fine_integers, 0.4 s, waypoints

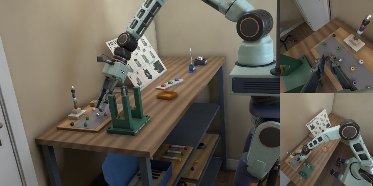R 594 268 77, 26 56 -78, 91 -41 0, 14. Base. Camera -129 1299 516, 44 -84 -31, -90 -43 -12
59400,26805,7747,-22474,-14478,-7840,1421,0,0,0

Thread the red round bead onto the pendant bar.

57361,18147,10614,-23734,-12948,-8211,1000,-10,29,3
